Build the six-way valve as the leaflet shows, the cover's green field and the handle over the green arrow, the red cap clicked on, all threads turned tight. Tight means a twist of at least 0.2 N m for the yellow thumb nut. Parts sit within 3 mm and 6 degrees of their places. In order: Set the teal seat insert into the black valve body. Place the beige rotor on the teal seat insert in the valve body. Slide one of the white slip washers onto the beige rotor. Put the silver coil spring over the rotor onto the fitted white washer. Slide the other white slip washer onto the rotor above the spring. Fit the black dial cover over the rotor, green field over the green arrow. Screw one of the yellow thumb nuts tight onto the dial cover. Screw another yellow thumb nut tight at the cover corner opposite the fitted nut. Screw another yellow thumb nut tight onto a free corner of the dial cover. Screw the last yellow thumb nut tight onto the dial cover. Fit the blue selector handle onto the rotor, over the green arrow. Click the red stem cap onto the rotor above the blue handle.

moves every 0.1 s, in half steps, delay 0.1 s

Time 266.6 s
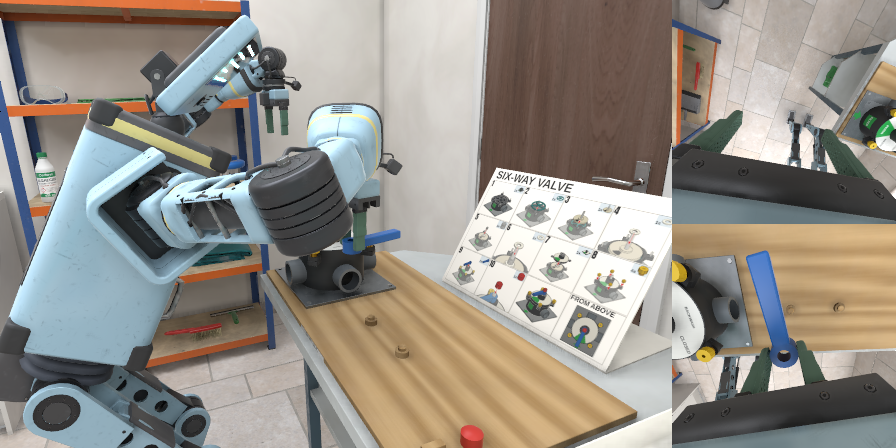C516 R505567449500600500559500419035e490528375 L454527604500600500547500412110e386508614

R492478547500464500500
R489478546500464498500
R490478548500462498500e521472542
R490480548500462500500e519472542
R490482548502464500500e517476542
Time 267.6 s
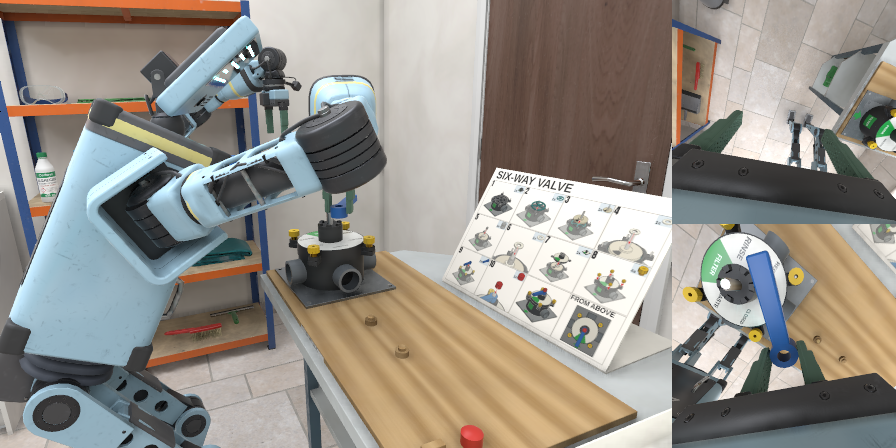C516 R499558476500600500597500477035e501516400 L454527604500600500547500412110e386508614

R490500552502464500500
R490498552500464498500
R490498552500462498500
R488500554500464500500
R487502560502464500500
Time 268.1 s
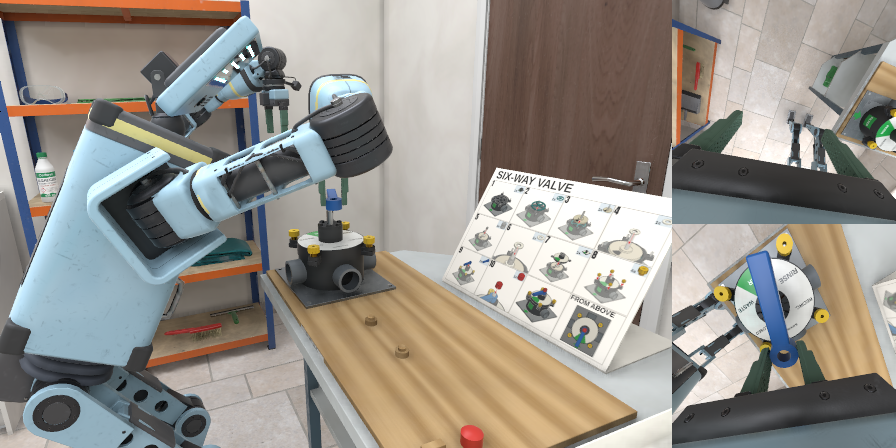C516 R496558491500600500599500513035e505514414 L454527604500600500547500412110e386508614

R490502550502472500500
R495500523500486500500
hold
hold
hold
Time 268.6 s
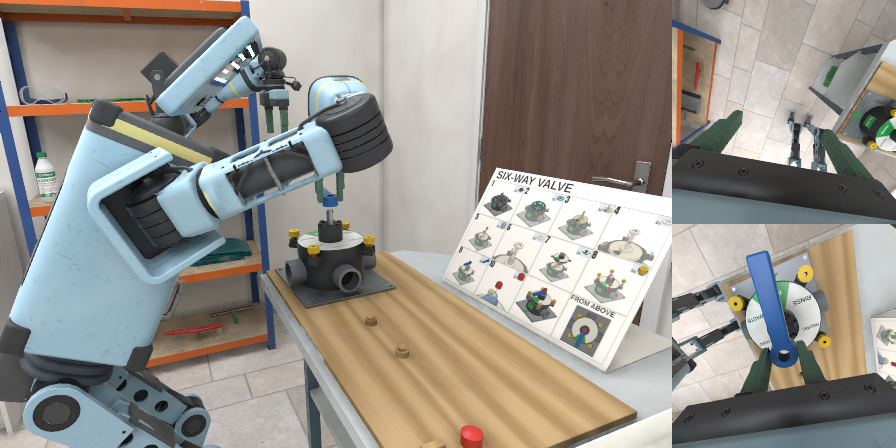C516 R495558497500600500597500526035e506514421 L454527603500600500547500412110e386508614

hold
R499504512500484500500e499494508
R496508521500472500500e502500518
R496506515500480500500
hold
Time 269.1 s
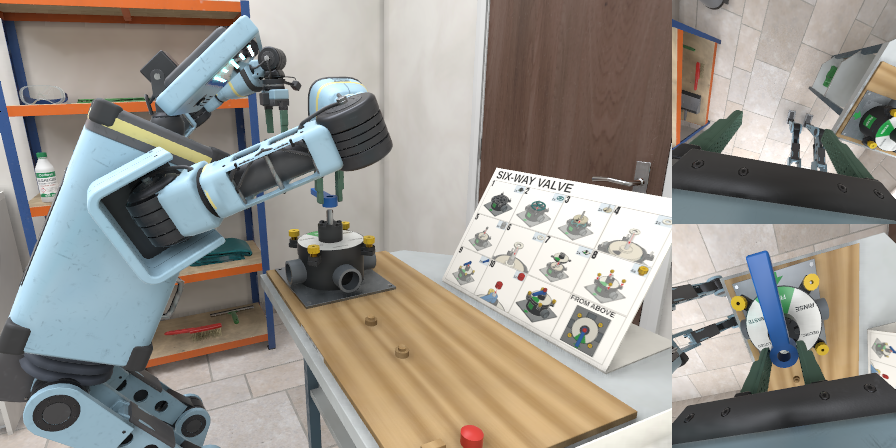C516 R494560500500600500593500538035e506514423 L454527604500600500547500412110e386508614

hold
hold
hold
R500510504
R499520506
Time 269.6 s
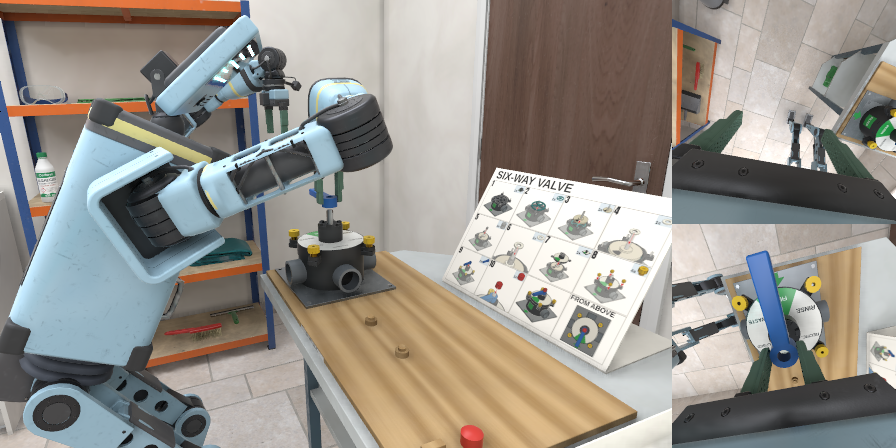C516 R494560500500600500592500539035e506514424 L454527604500600500547500412110e386508614

R498522504
R500522500
R500528500
R500534500
R500530500
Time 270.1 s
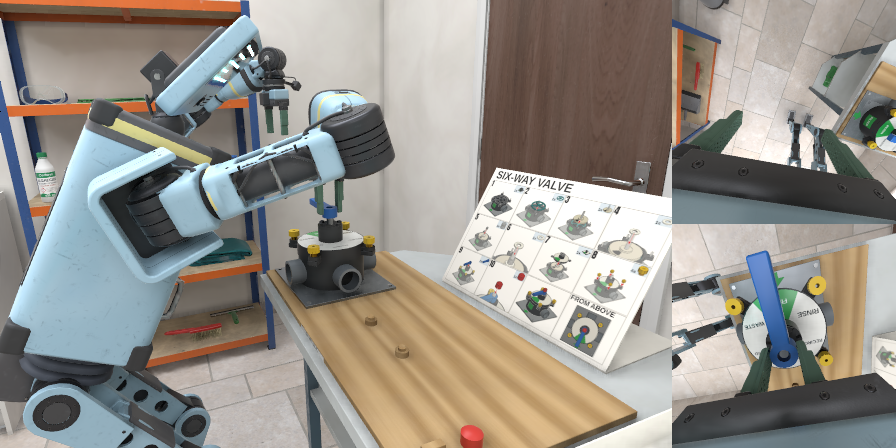C516 R494567500500600500592500539035e507517424 L454527604500600500547500412110e386508614

R500520500
R500510500
hold
hold
R500502500500500500513
hold
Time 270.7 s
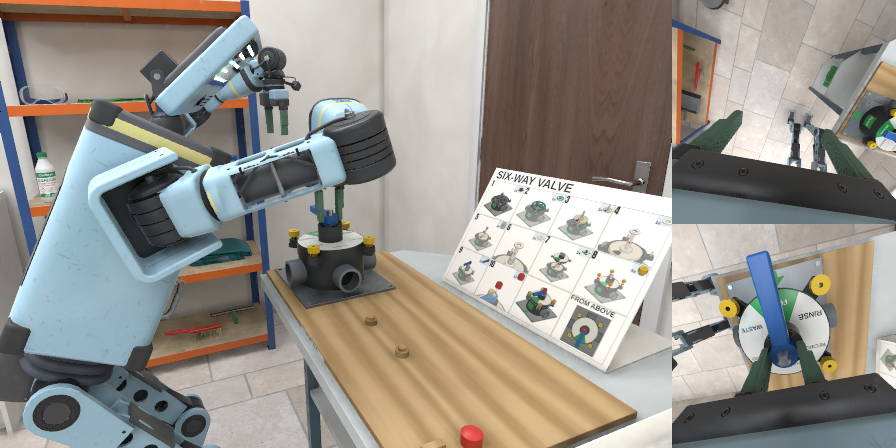C516 R494571500500600500592500539035e508520424 L454527604500600500547500412110e386508614

hold
hold
R500496500
R502474498e494480497
R503450492
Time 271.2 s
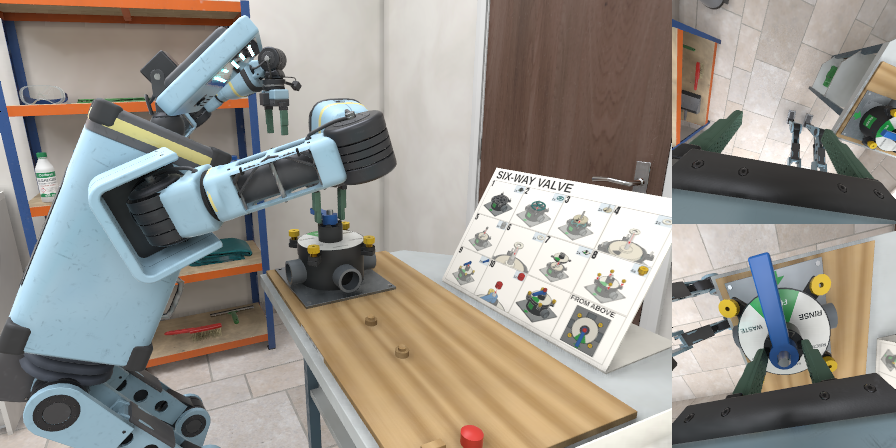C516 R494570500500600500592500539048e508518424 L454527604500600500547500412110e386508614

R513450460
R525466426
R533492405
R534512399e484526399
R534524399e476528398
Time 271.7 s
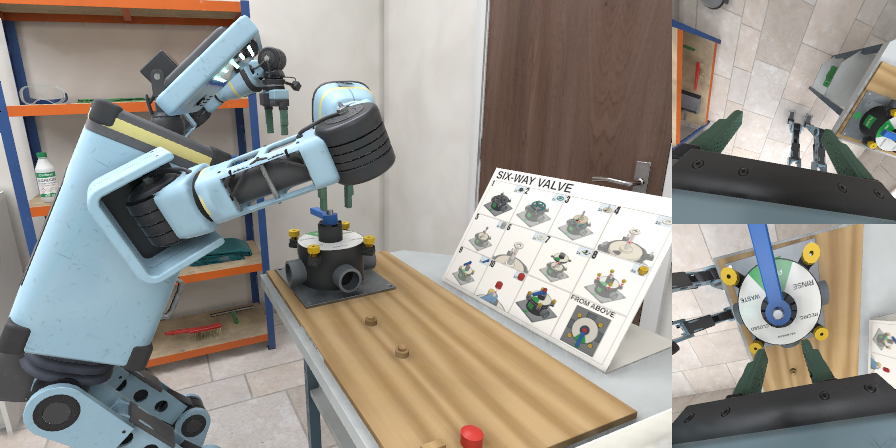C516 R500562484500600500592500539048e504520404 L454527603500600500547500412110e386508614

R534526401
R534528401
R534530401
R534530401
R535528403
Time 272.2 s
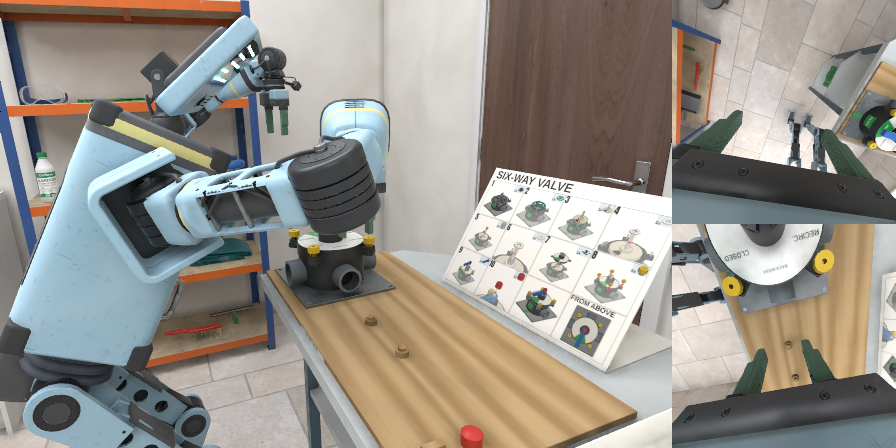C516 R509570456500600500592500539048e494531379 L454527603500600500547500412110e386508614

R535530403
R534530401500500498500
R534528401
R534528401
R534528401
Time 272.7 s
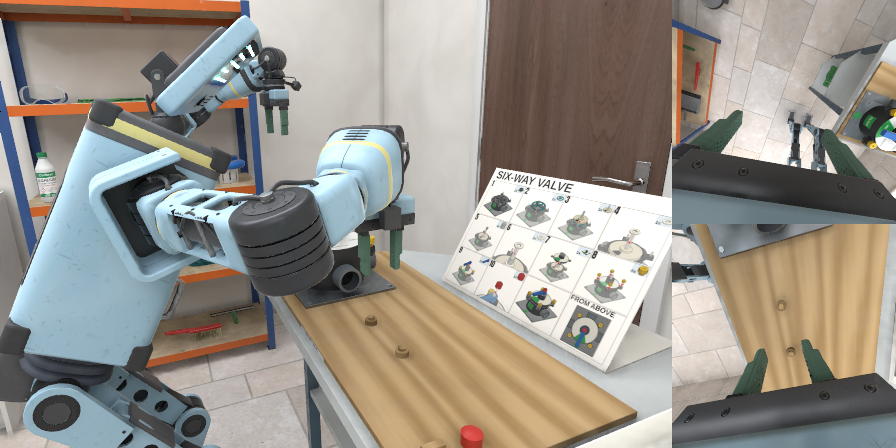C516 R518577431500600500592500539048e481539365 L454527604500600500547500412110e386508614

R536528401
R535530403
R535530403
R534528401e466518482 Le498500500
R534528401
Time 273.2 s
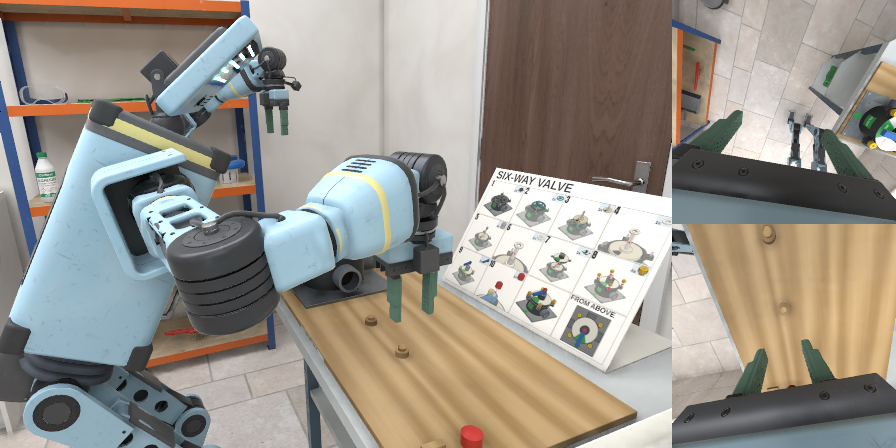C516 R527585404500600500592500539048e468543356 L454527604500600500547500412110e386508614

R536528401500500498500
R534530401
R535530403
R533532407
R526538428
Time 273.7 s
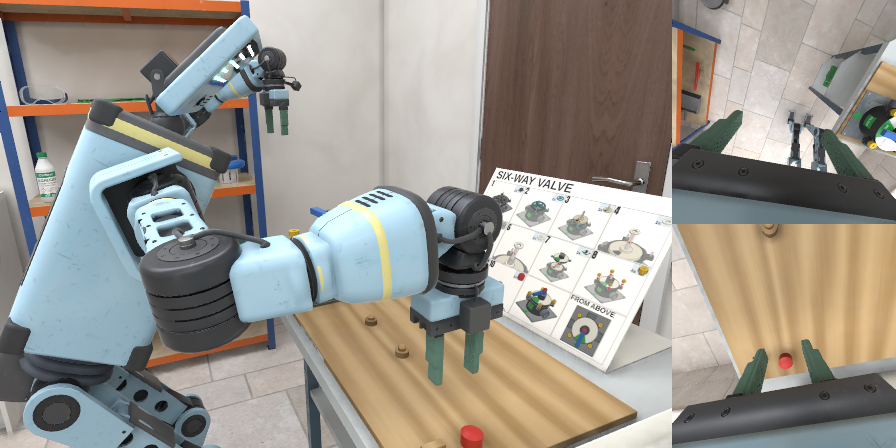C516 R536593376500600501592500539048e463546353 L454527604500600500547500412110e386508614

R517540456
R510526483
hold
R500500500
hold
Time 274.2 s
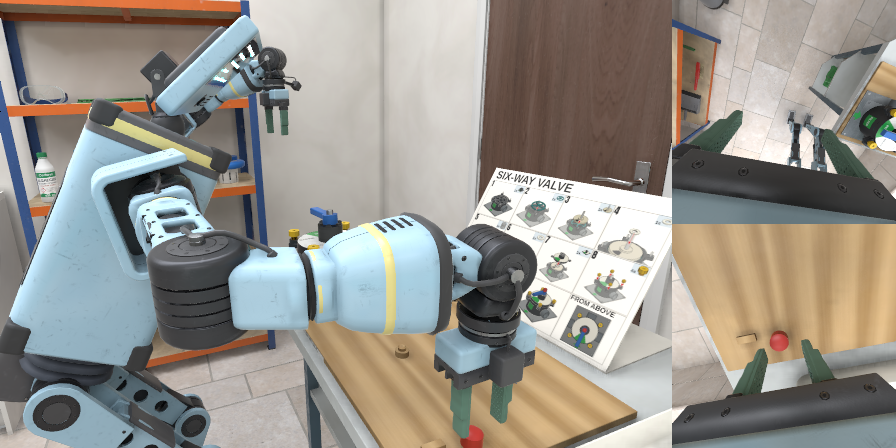C516 R540601365500600500592500539048e464545353 L454527604500600500547500412110e386508614

hold
hold
R493510505
R487522508
R489532505
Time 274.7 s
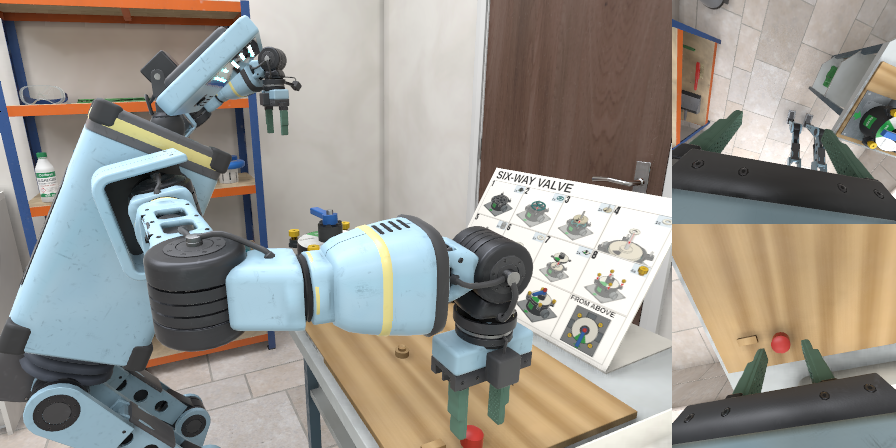C516 R539603366500600500592500539048e462546353 L454527604500600500547500412110e386508614

R496532500
R500520500
hold
hold
R502508502
R502512502
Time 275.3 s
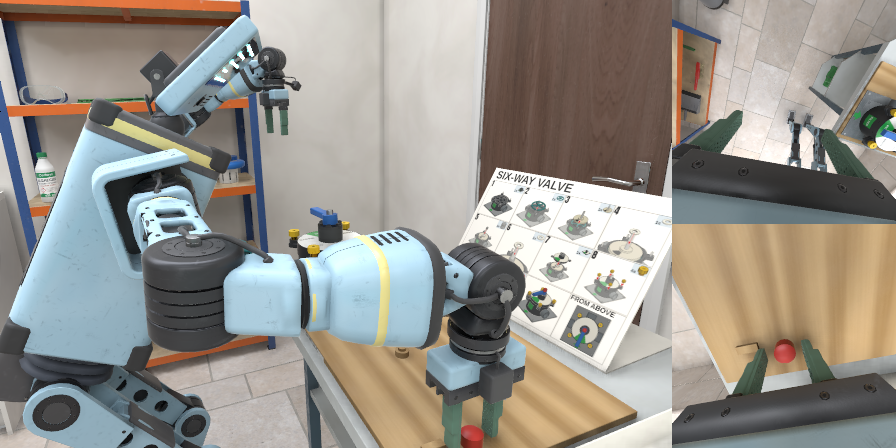C516 R538607366499600500592501539048e462546353 L454527604501600500547500412110e386508614

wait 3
R502514502
R502516502
R502518502
hold
hold
R502508502502500496487e492508499
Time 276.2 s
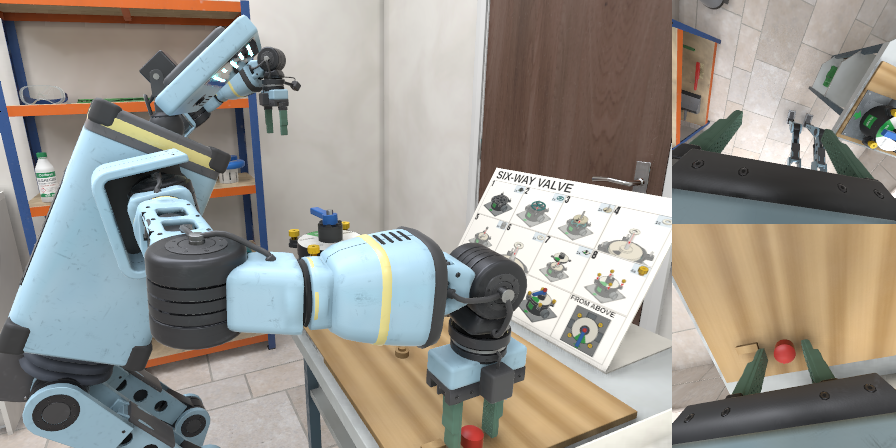C516 R538607366499600499592502539048e463546353 L454527604501600500547500412110e386508614

R500500500e489510495
R506498503
hold
R500500500
R500506500
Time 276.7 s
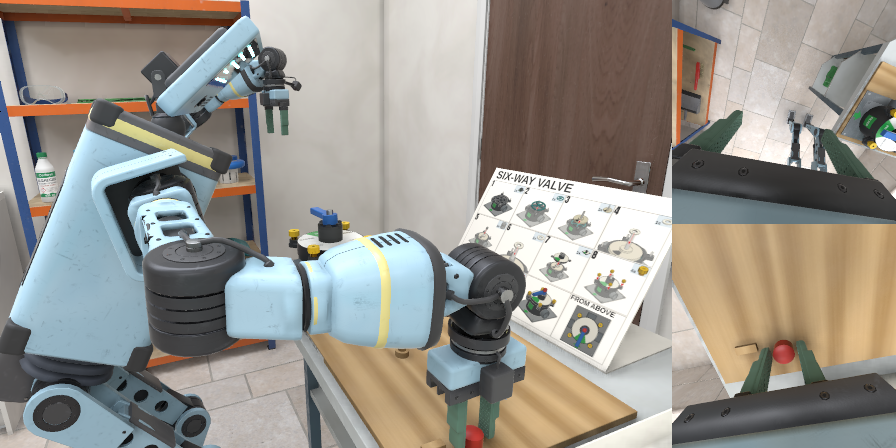C516 R538607366500600500592500539035e462547353 L454527604500600500547500412110e386508614

R500506500
hold
hold
hold
R500500500500500500465
hold
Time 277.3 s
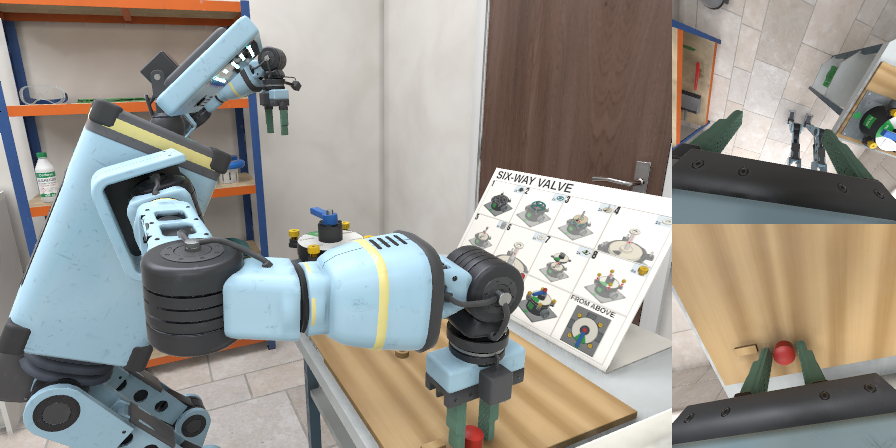C516 R538607366500600500592500539035e462547353 L454527604500600500547500412110e386508614

hold
hold
R500488500
R500462500
R492446519
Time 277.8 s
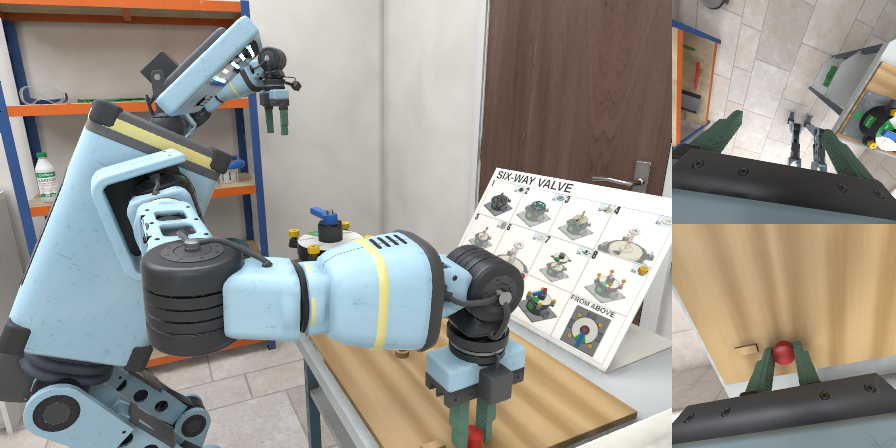C516 R538605366500600500592500539027e462547352 L454527604500600500547500412110e386508614

R482442553
R473450578500500502500
R469462592
R468470599
R468470599
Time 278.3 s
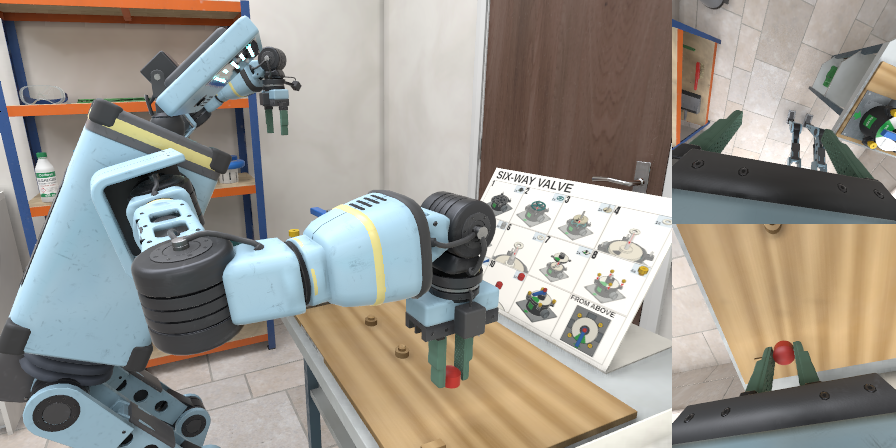C516 R533593381500600500592500539027e462546352 L454527604500600500547500412110e386508614

R467470597
R467472597
R468472599
R468472599
R468470599
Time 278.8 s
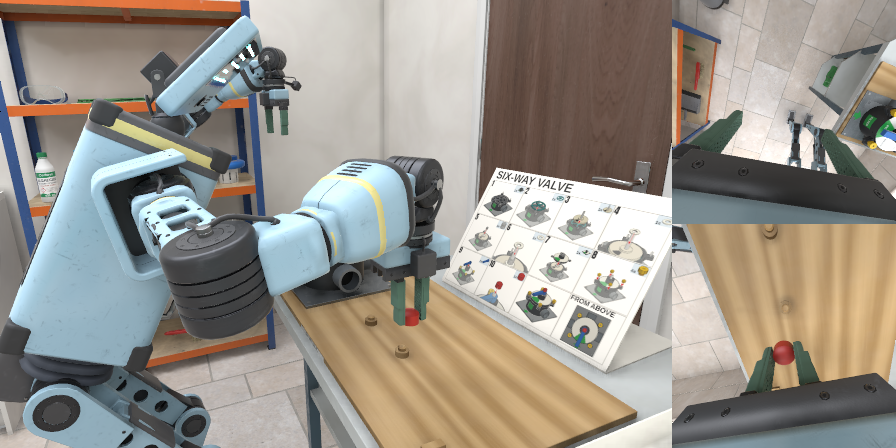C516 R523584411501600500592499539027e471543357 L454527604500600500547500412110e386508614

R467470597
R469470596500500502500e553472542 Le500498500
R469470596e554464548
R467470597
R465472597
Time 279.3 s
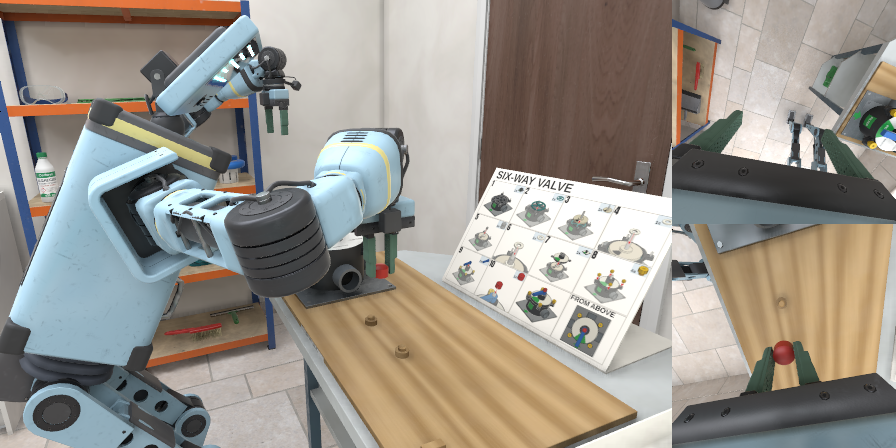C516 R515575438500600500592500539027e487535370 L454527604500600500547500412110e386508614

R467470597
R469472596
R469472596e546462579
R467470597e539454586
R467470597
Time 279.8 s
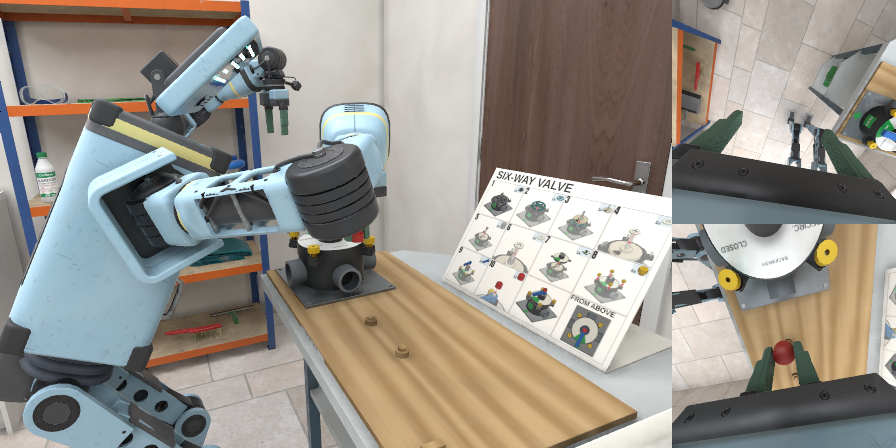C516 R507568462500600500592500539027e498527387 L454527604500600500547500412110e386508613

R467472597
R470472598
R470476598e516468597
R470486588e509474588
R476500569e504484568
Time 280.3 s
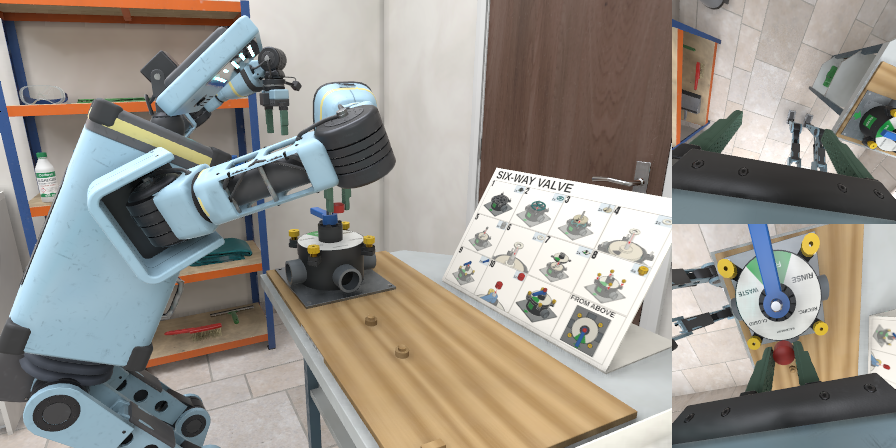C516 R498561489500600500592500539027e506517413 L454527604500600500547500412110e386508614

R485508544
R494506519
hold
hold
hold
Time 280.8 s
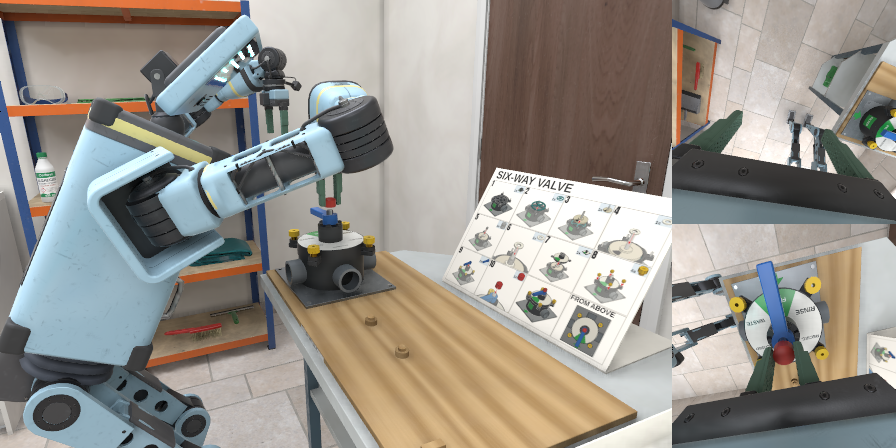C516 R495561500501600500592499539027e506515424 L454527603500600500547500412110e386508614

R500510500
R498520502
R500522502
R500520500
R500520500
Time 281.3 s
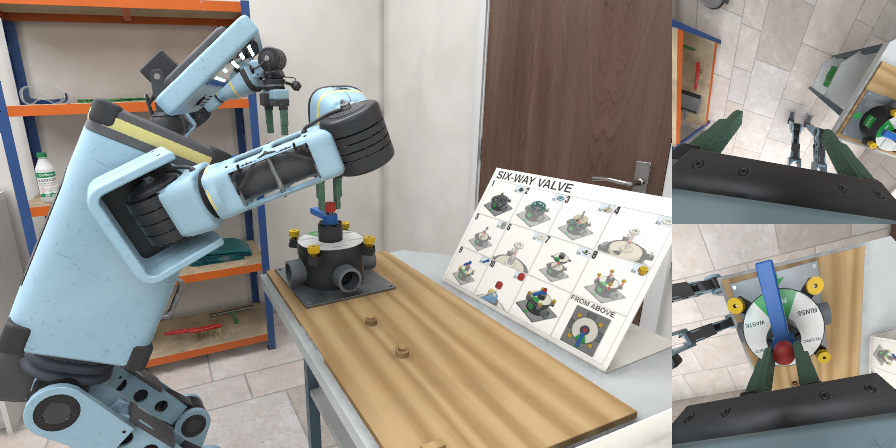C516 R495565500500600500592499539027e507517424 L454527604500600500547500412110e386508614

R500520500
R500524500
R500532500498500502500
R502532498
R502528498
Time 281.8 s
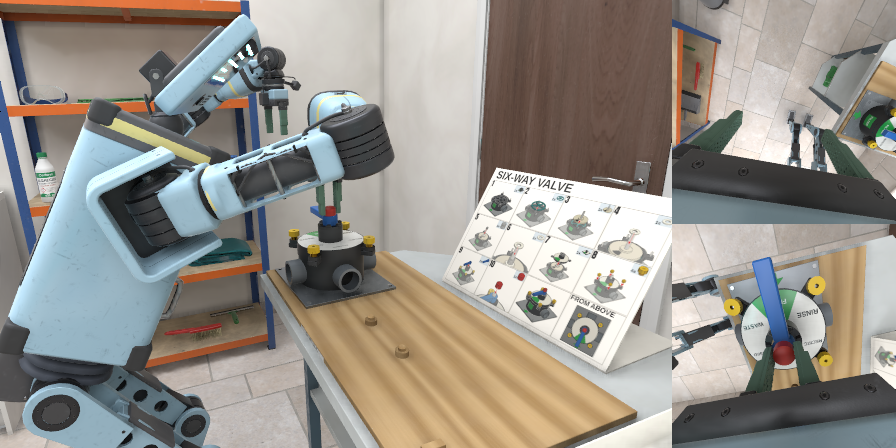C516 R494567500501600501592499539027e508518424 L454527603501600500547500412110e386508614

hold
hold
R502510498
R502498498
R502494498
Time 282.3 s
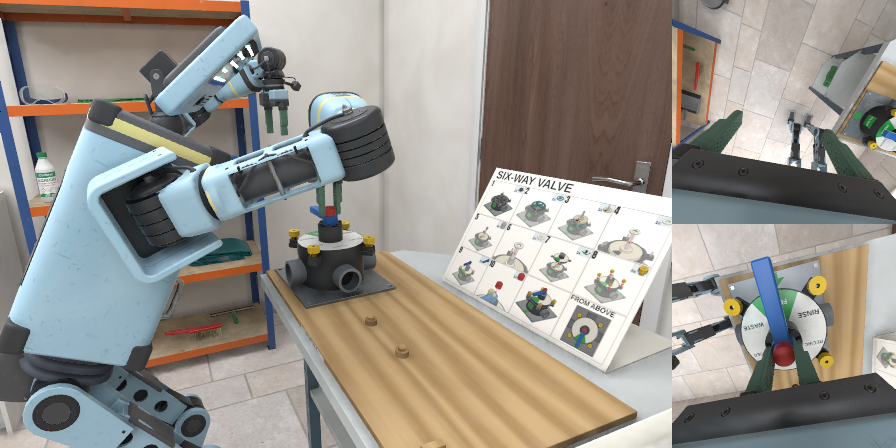C516 R494567500500600500592500539027e508518424 L454527604500600500547500412110e386508614

hold
hold
hold
R500496498500500500540
R500496498500500500540
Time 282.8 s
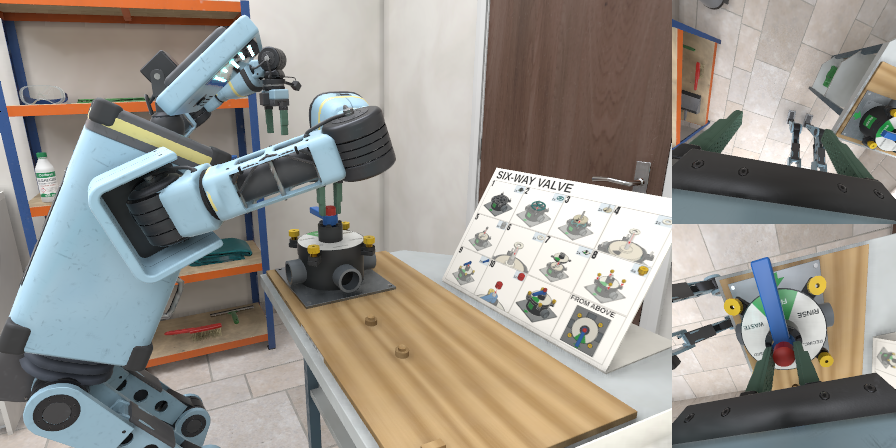C516 R494567500500600501592500539030e508518424 L454527604500600500547500412110e386507614

R500496500498500498539
Re496488502
hold
hold
R500496500
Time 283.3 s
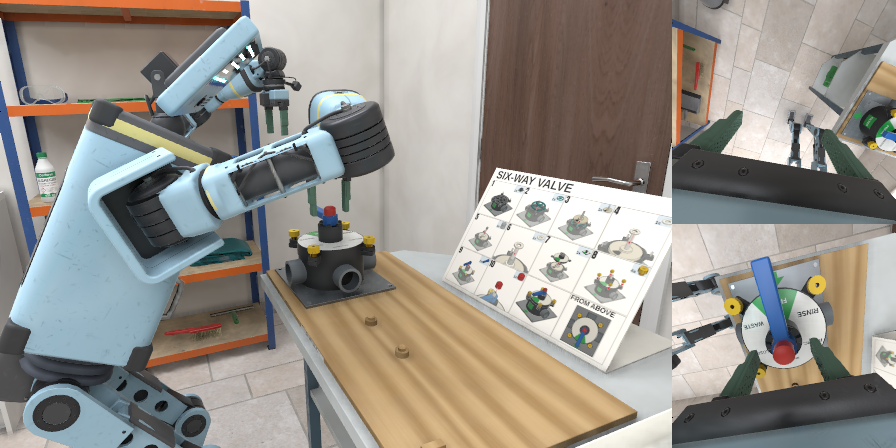C516 R494566500500600500592500539069e507517424 L454527604500600500547500412110e386508614

R500476500
R497454494
R488442471
R477442446
R467456425
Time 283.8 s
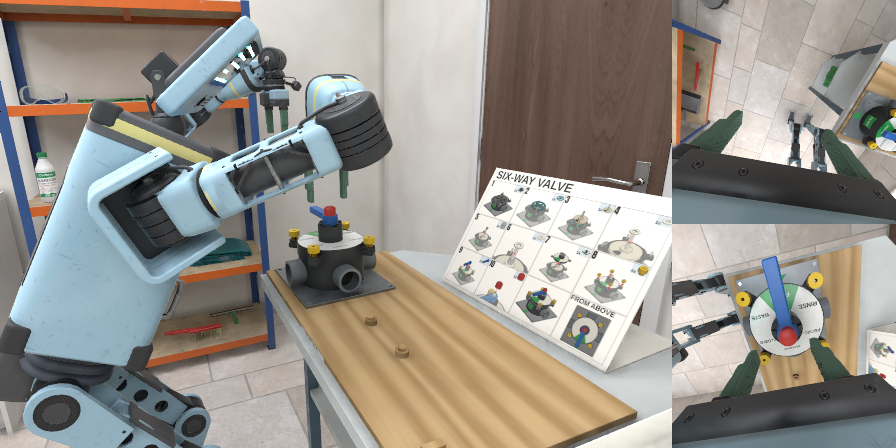C516 R492554494501600500592499539069e505512419 L454527604500600500547500412110e386508614

R464470416e483490426
R469480427e482492432
R475486445
R486494469
hold
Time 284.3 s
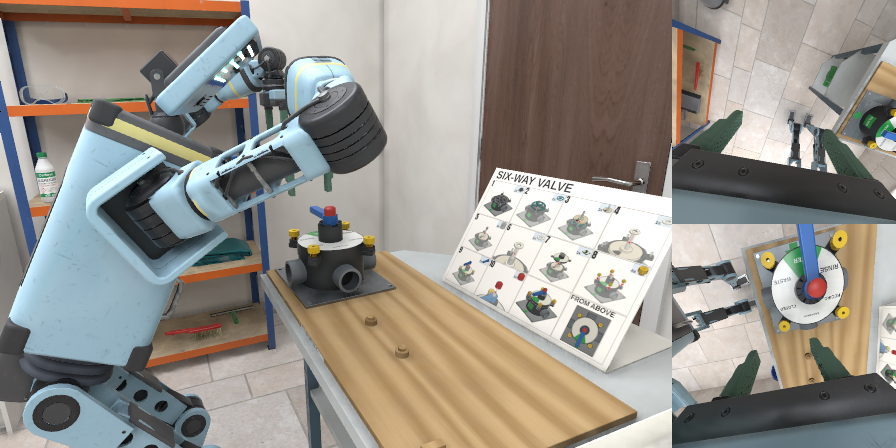C516 R485549478501600500592499539069e501511405 L454527603500600500547500412110e386508614

hold
hold
hold
hold
hold
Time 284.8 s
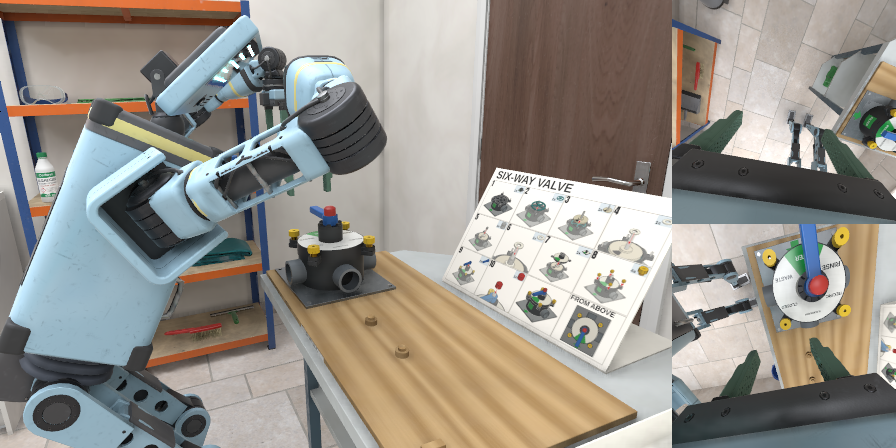C516 R485549478500600500592500539069e501511404 L454527604500600500547500412110e386508614

hold
hold
hold
hold
hold
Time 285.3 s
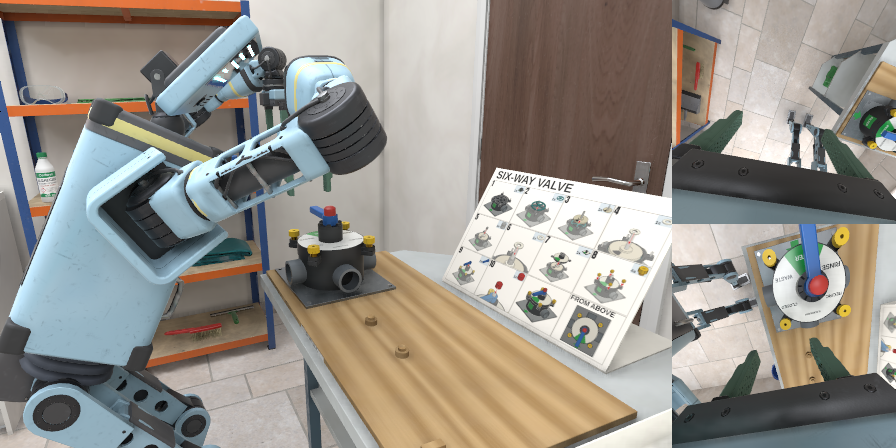C516 R485549478500600500592500539069e501511404 L454527604500600500547500412110e386508614

done
